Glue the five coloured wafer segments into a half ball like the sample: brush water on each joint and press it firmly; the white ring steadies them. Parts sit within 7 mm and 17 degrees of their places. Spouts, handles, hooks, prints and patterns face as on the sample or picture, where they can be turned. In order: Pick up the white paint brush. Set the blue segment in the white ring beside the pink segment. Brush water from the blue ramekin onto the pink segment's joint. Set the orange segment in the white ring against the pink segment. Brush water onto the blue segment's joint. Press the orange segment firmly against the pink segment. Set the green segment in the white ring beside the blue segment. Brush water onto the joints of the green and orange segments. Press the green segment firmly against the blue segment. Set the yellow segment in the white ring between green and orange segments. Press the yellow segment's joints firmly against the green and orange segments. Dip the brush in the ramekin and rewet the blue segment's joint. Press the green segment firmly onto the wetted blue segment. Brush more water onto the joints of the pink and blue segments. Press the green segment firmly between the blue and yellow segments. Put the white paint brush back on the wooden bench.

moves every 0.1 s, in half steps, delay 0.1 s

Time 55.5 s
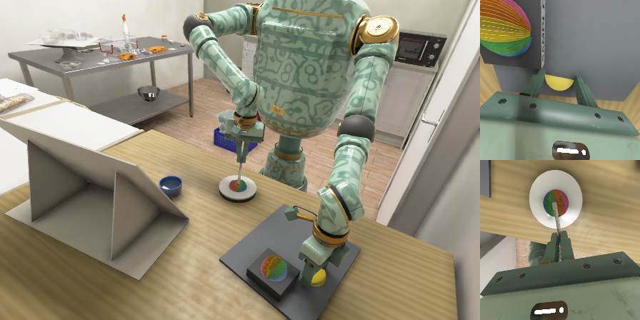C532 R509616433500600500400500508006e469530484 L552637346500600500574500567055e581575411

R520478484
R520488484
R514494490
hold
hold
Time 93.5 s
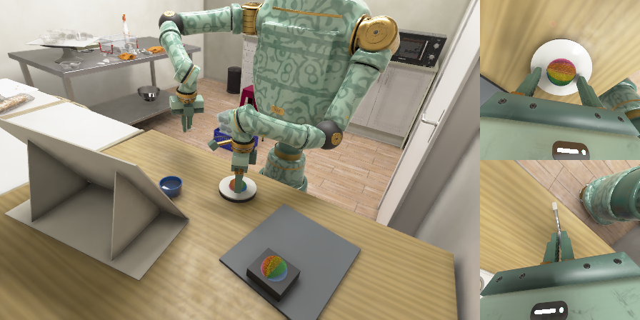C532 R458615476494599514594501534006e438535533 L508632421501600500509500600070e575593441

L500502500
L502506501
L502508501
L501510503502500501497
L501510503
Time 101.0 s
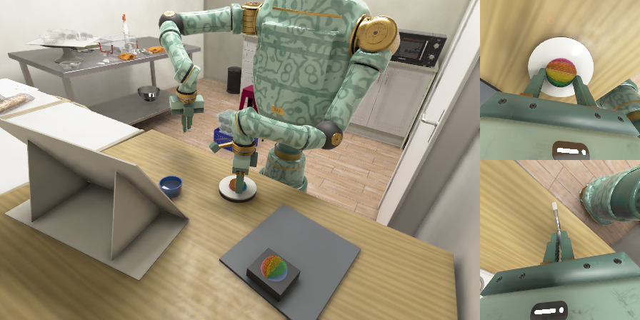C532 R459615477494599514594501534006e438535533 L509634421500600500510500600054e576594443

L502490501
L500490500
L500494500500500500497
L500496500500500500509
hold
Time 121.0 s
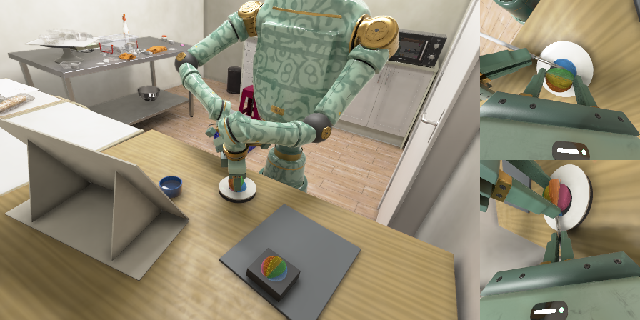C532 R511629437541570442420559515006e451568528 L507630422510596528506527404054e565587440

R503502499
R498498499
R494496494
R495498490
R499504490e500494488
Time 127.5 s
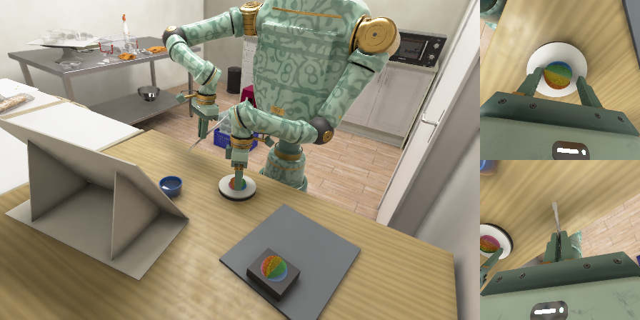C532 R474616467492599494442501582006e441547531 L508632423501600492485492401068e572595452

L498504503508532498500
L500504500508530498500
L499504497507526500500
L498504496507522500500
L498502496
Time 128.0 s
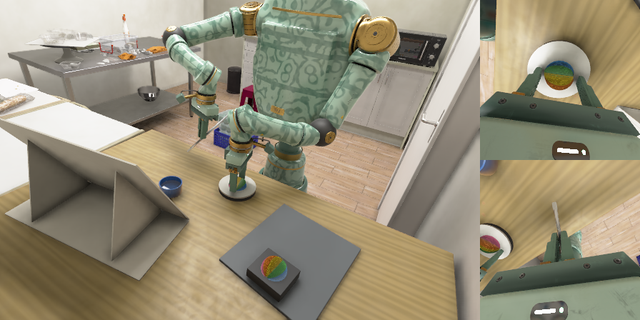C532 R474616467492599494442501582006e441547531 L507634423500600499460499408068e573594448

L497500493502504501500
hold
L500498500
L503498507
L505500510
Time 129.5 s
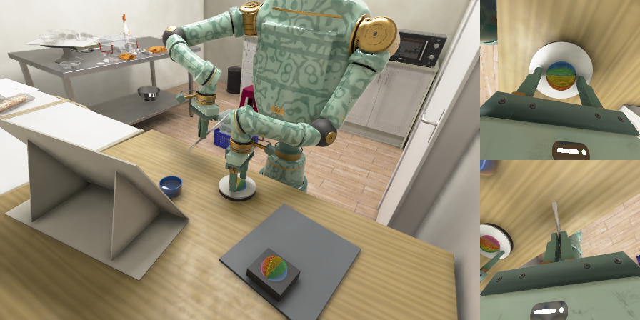C532 R474616467492599494442501582006e441547531 L507634423500600500459500409068e573595448

hold
L500498500
hold
hold
hold
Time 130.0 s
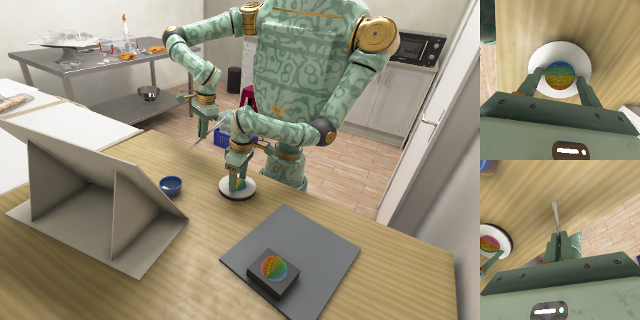C532 R474616467492599494442501582006e441547531 L507634423500600500459500409068e573594448

L497500498
L493500496
L494500494501500498500
L497500493
hold
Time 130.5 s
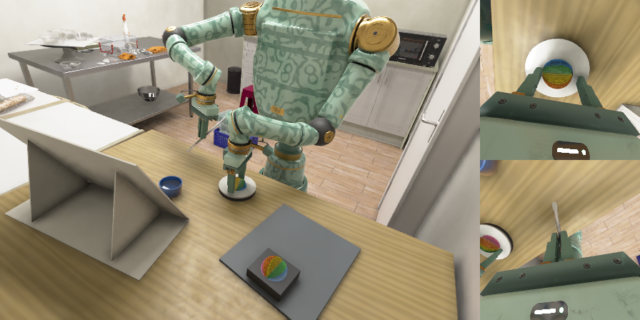C532 R474616467492599494442501582006e441547531 L506634422501600500459501409068e571593447

hold
L502500504e508502495
L503500509
L505500508
hold
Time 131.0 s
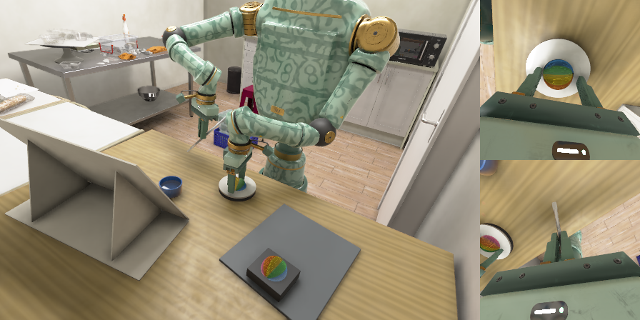C532 R474616467492599494442501582006e441547531 L506634423501600500459500409068e572594447

hold
L501498503
hold
hold
hold
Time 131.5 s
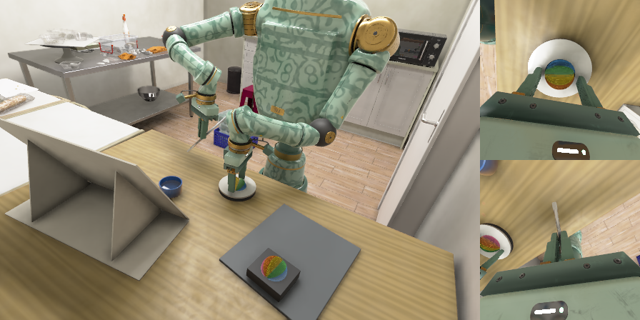C532 R474616467492599494442501582006e441547531 L507634423501600500459500409068e572594447

L501494498499496502500
L499486497499490502500
L499480494500484500500
L497476493500480500500
L496480488500478500500
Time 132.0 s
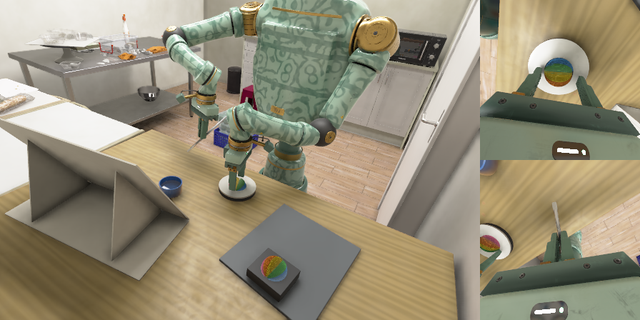C532 R474616467492599494442501582006e441547531 L506631422500600500467500406068e572594447

L497486483500480500500
L498494484
L498500489
L499504494
L501506498
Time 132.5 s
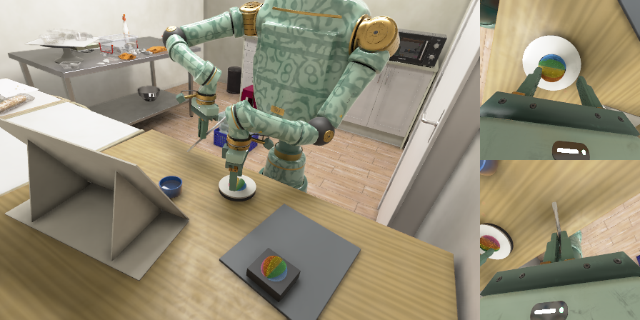C532 R474616467492599494442501582006e441547531 L505629419500600500477500403068e570592445

L502506501
L500506500
L500508500
L500508500
hold
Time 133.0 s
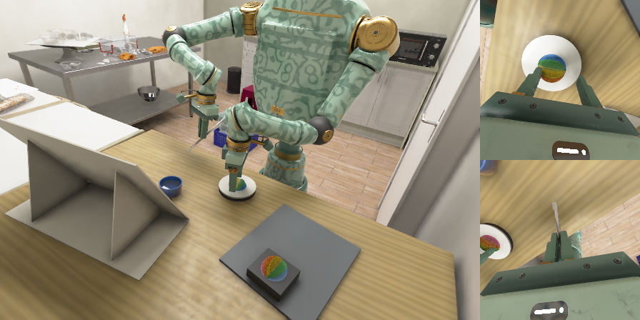C532 R474616467492599494442501582006e441547531 L505630419500600500477500403068e569592446

L503508499
hold
hold
hold
L501500498
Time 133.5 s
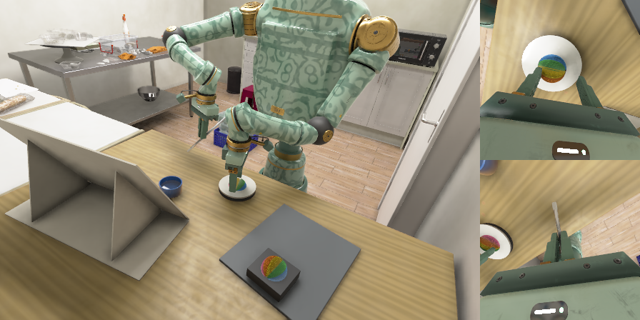C532 R474616467492599494442501582006e441547531 L505630419500600501477501403068e569592446

L502492501499498502460
L502488504500500507460
L506486506501500513460
L512492510505500522484e534522525
L517496514506500530500e544528543
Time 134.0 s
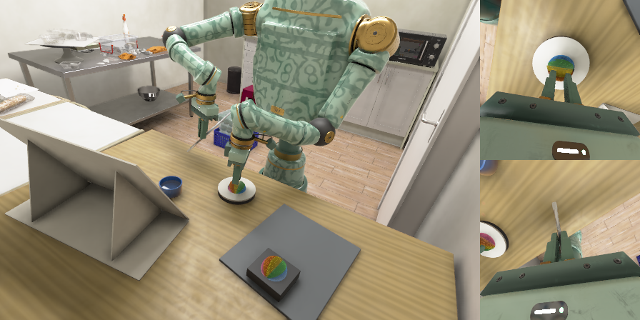C532 R474616467492599494442501582006e441547531 L506628420493600502477500403012e571594447

L518502512507500533500e543528554
L517506511506500530500e539522550
L511508505504500519500
hold
hold
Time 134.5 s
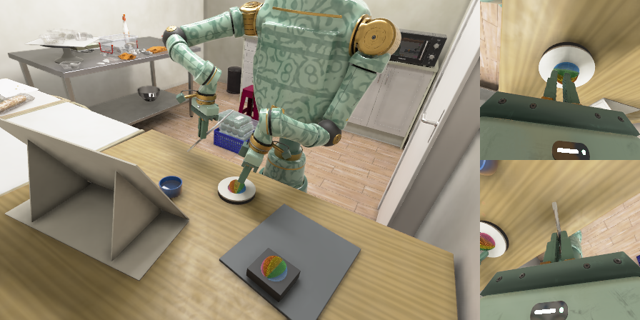C532 R474616467492599494442501582006e441547531 L510629422470595506478499403012e582600458

hold
hold
hold
L499498494500500500522
L497498486
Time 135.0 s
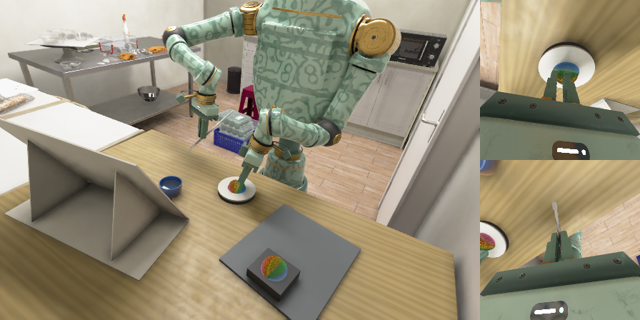C532 R474616467492599494442501582006e441547531 L510629422470595506478499403027e581600458

L496500481
L496502481501500498500
L496506488
L498506496
L497506501
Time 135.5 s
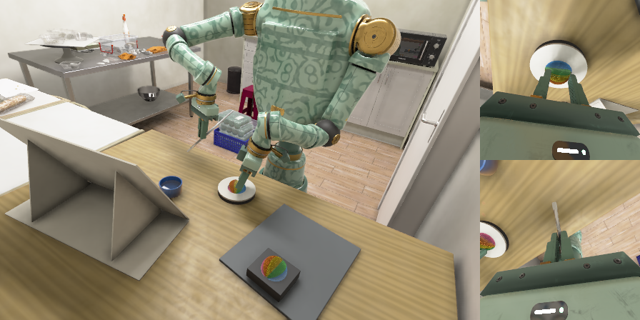C532 R474616467492599494442501582006e441547531 L509629418471595507478500403034e579599456

L499506502
hold
L501504503
L501504503e507502497
L501506506e510502495
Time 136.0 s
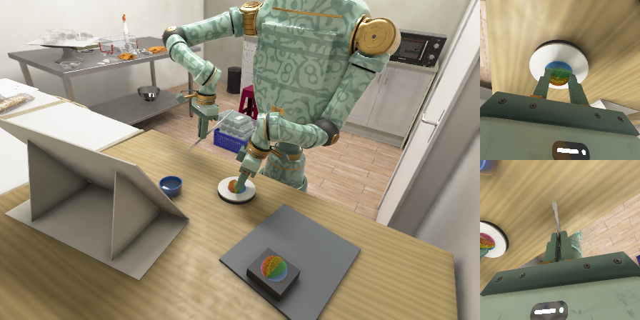C532 R474616467492599494442501582006e441547531 L508630419470595507478500402034e579599456

Le508502495
hold
hold
hold
hold
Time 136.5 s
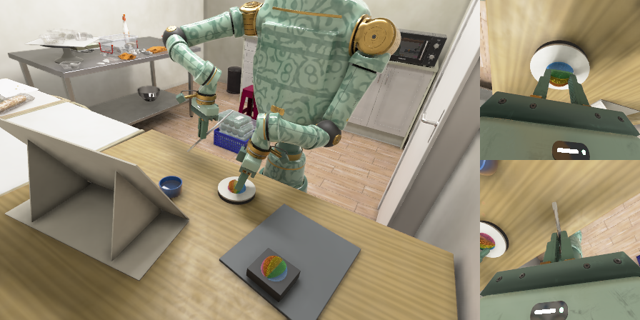C532 R474616467492599494442501582006e441547531 L508631419470595507478500402034e580599456

L503506499
L506508499
L506510499
hold
hold
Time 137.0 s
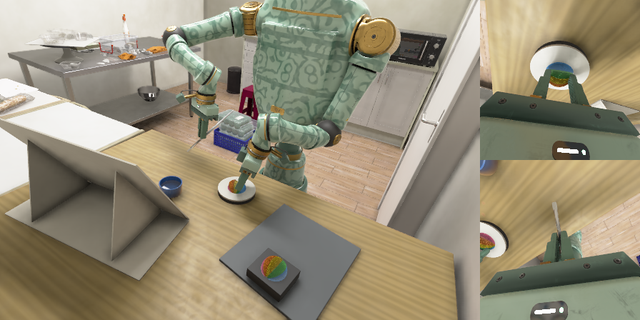C532 R474616467492599494442501582006e441547531 L509631419470595507478500403035e581599456

hold
hold
hold
L506508499
hold
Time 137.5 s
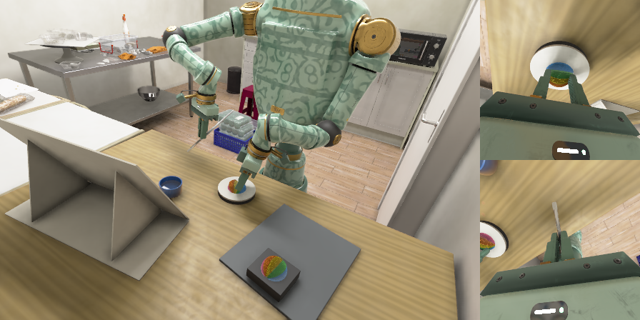C532 R474616467492599494442501582006e441547531 L509631419469595507478500403035e581599456

L506510499
hold
hold
hold
hold
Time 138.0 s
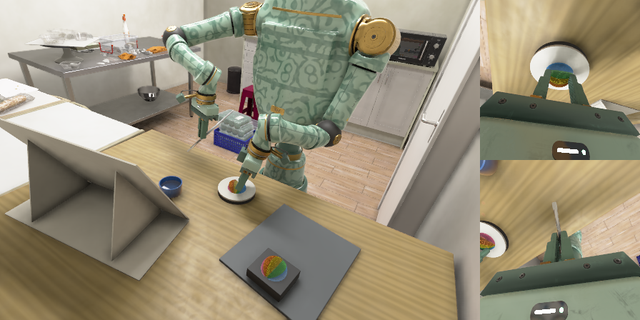C532 R474616467492599494442501582006e441547531 L509631419469595507478500403035e581599456

hold
hold
hold
hold
hold
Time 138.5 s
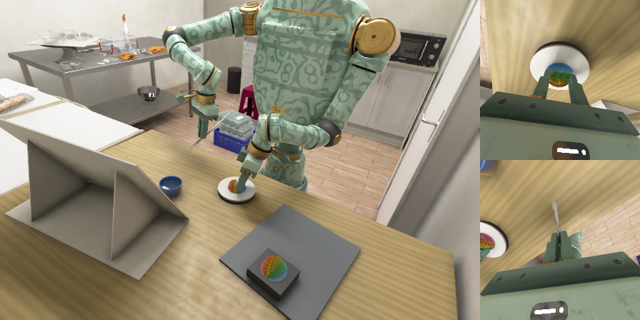C532 R474616467492599494442501582006e441547531 L509631419469595507478500403035e581599456

hold
hold
hold
hold
hold
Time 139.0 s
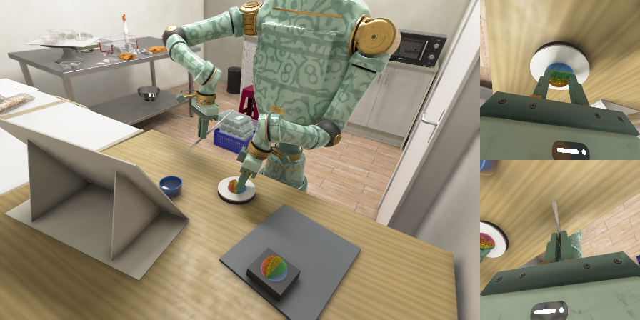C532 R474616467492599494442501582006e441547531 L509631419469595507478500403035e581599456

hold
hold
hold
hold
hold
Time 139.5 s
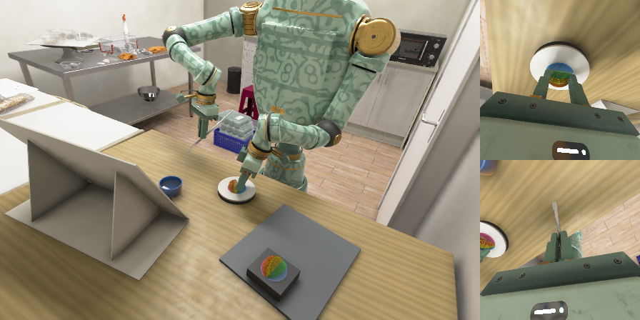C532 R474616467492599494442501582006e441547531 L509631419469595507478500403035e581599456

hold
L506506499
L506504499
L503502499
L503498499
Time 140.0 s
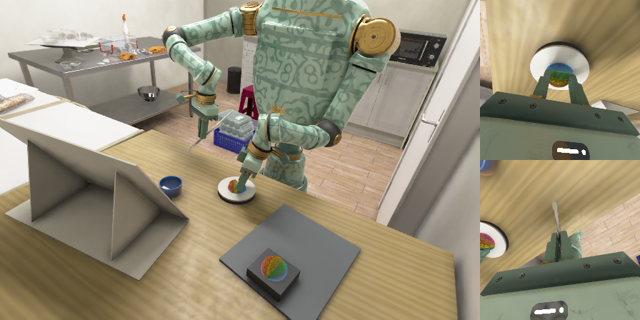C532 R474616467492599494442501582006e441547531 L509631419470595507478500403035e581599456

L502492501
L500488500500500500500
L500488500
L500492500
hold
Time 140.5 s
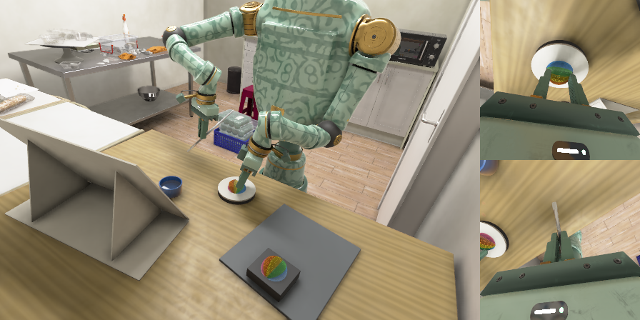C532 R474616467492599494442501582006e441547531 L509629419470595507478500403034e581599455

hold
L497496501498492489534
L494494501495484478500
L493496503494488472500
L493502503495496471500
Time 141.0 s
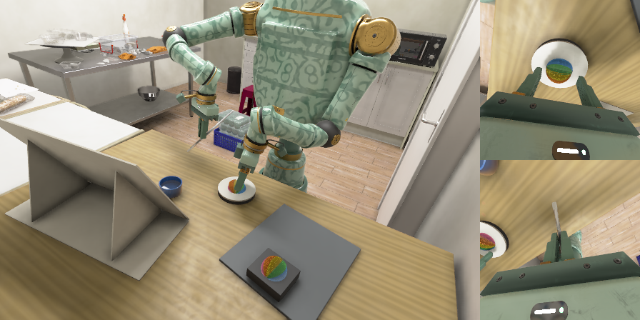C532 R474616467492599494442500582006e441547531 L508628419480598503484500401068e578598453

L494506501495500471500
L496510499495500475500
L498514499497500486500
L501518503501500496500
L501518503
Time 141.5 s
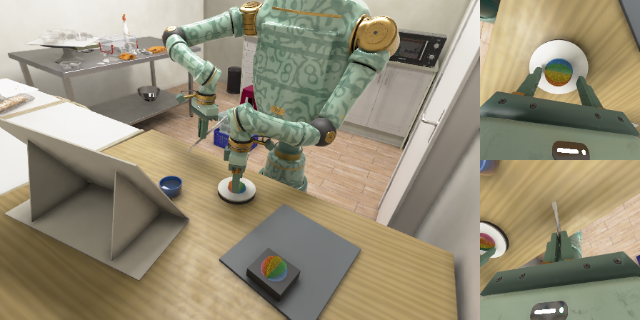C532 R474616467492599494442501582006e441547531 L507631419500600500485500401068e572593445

L502516501
L500510500
hold
hold
hold
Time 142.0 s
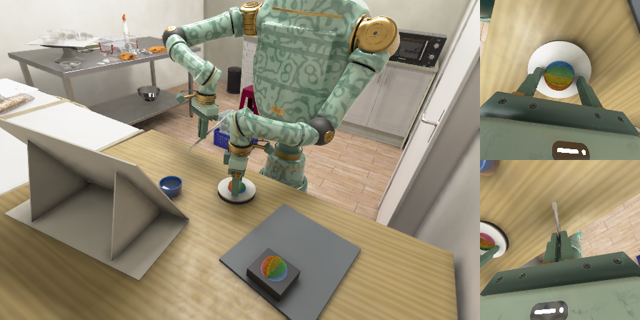C532 R474616467492599494442501582006e441547531 L507634419500600500485500401068e571593448

hold
hold
hold
L503502499500500500497
hold
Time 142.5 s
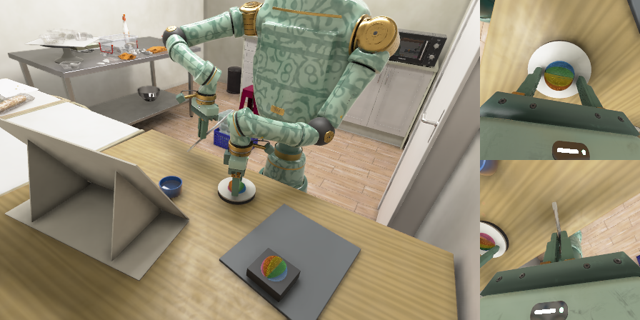C532 R474616467492599494442501582006e441547531 L507634419500600500485500401068e571593448

L502502501498500499497
hold
L500500500500500500497
L500500500
L500498500500500500497
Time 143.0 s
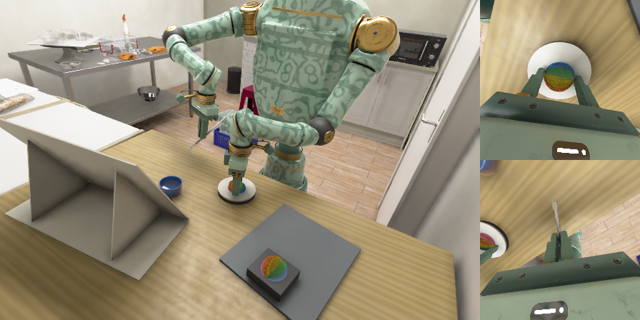C532 R474616467492599494442501582006e441547531 L507634419500600500485500401059e571594448

hold
hold
L500500500500500500497
hold
hold
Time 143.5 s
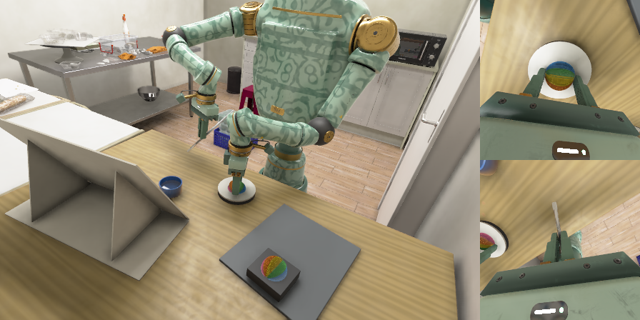C532 R474616467492599494442501582006e441547531 L507634419500600500485500401055e571593448

hold
hold
L502498501500500500496e505500492
L502496501500500500509
L503496499500500500497
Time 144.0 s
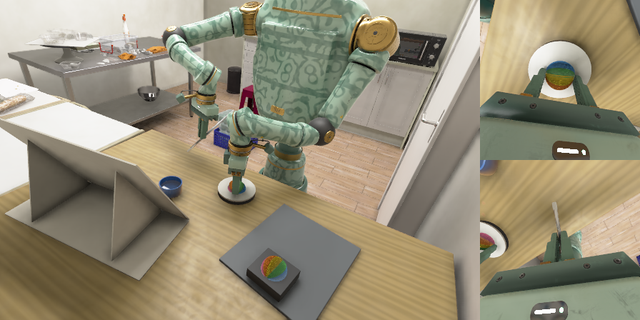C532 R474616467492599494442501582006e441547531 L507634419500600499485499401054e572593447

L502496501500500500509
hold
L502500501500500500497
hold
hold
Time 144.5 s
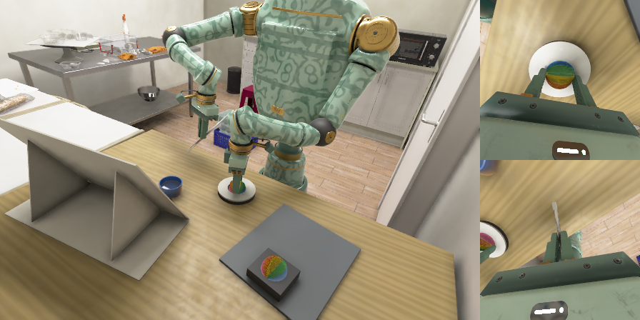C532 R474616467492599494442501582006e441547531 L507633419500600499485499401052e572593447

L500502500503500499496
L500502500503500499509
hold
hold
L503502499500500500509
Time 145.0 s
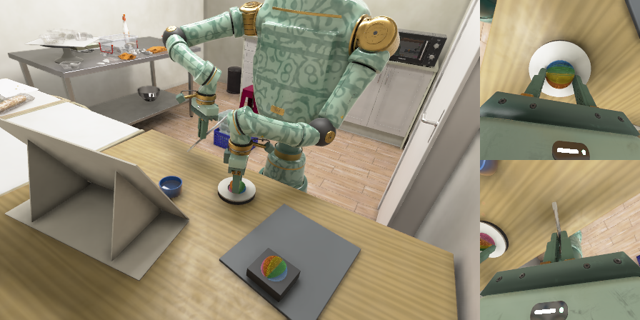C532 R474616467492599494442501582006e441547531 L507633419500600500485500401052e572593446

hold
L502500501500500500509
hold
hold
L502498501
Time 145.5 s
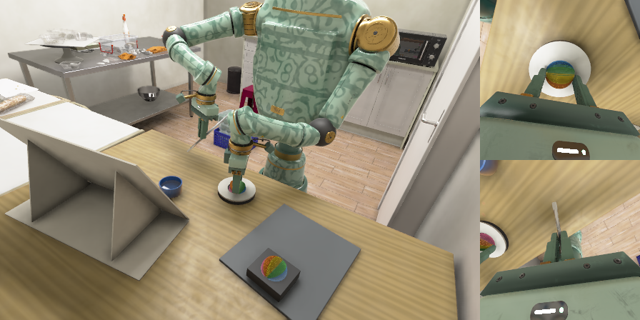C532 R474616467492599494442501582006e441547531 L507633419500600500485500401052e572593447

L502494501
hold
hold
hold
hold
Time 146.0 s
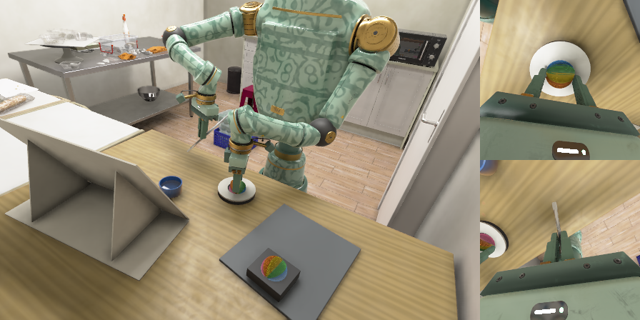C532 R474616467492599494442501582006e441547531 L507632419500600500485500401052e572593446

hold
L498498499
L496498499
hold
hold
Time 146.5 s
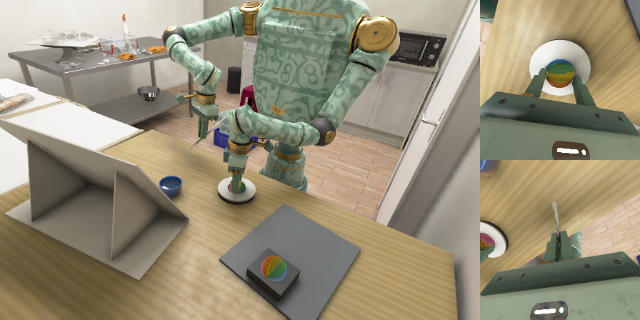C532 R474616467492599494442501582006e441547531 L506632419500600500485500401052e571593446

hold
hold
hold
hold
hold
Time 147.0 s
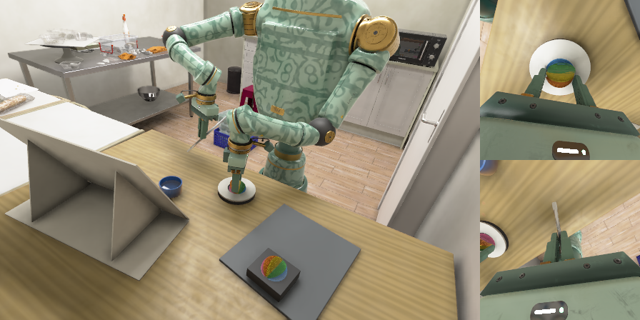C532 R474616467492599494442501582006e441547531 L506632419500600500485500401052e571593446

hold
hold
L502496501
L502494501
L500494500
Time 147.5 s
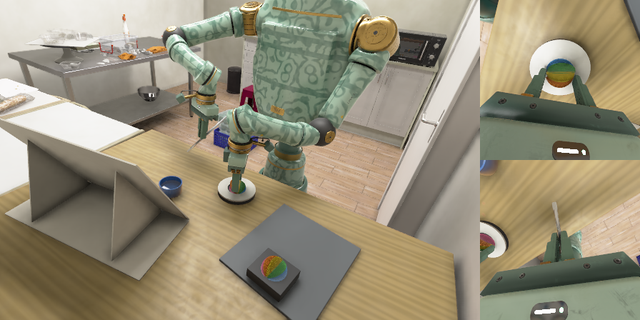C532 R474616467492599494442501582006e441547531 L506631419500600500485500401052e571593446

L500496500
hold
hold
hold
hold
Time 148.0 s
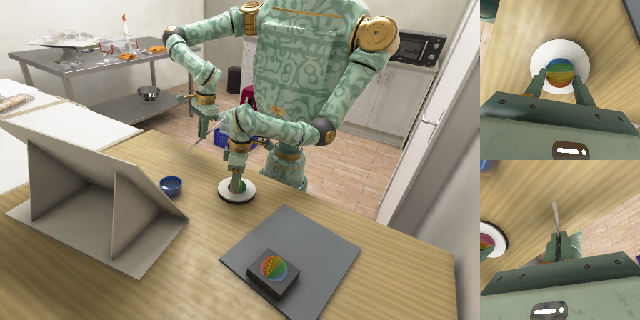C532 R474616467492599494442501582006e441547531 L506631419500600500485500401052e571593445

hold
L500498500
L500496500
hold
L500496500
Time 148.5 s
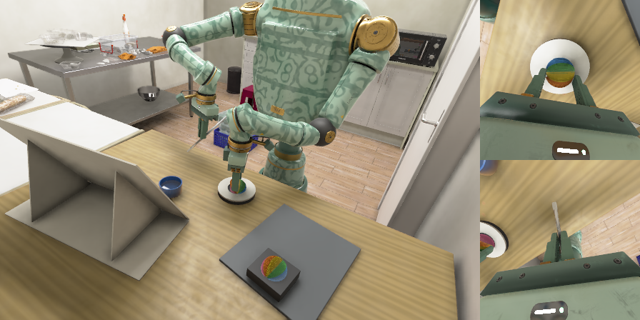C532 R474616467492599494442501582006e441547531 L506631419500600500485500401052e571593445

L500496500
L500496500
hold
L500496500
L500496500
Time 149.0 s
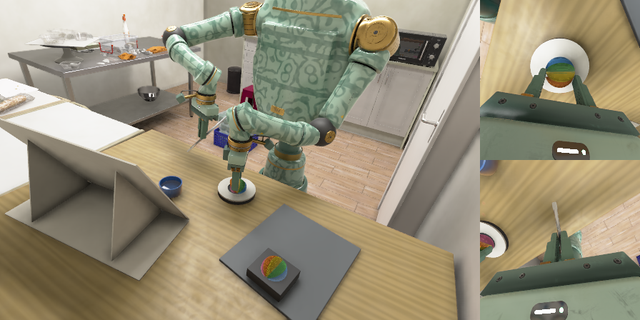C532 R474616467492599494442501582006e441547531 L506630419500600500485500401052e571592445

L500496500
hold
hold
hold
hold
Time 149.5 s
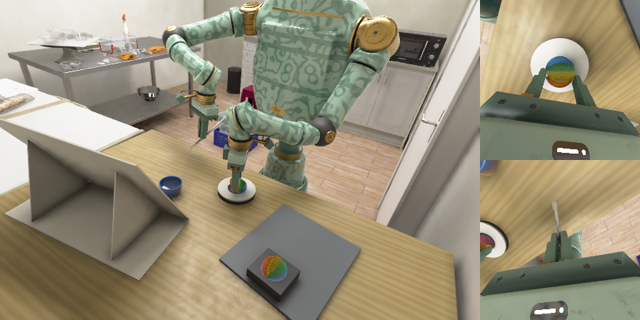C532 R474616467492599494442501582006e441547531 L506629419500600500485500401052e571592444

L500498500
L498498499
L497500501
L497500501
hold
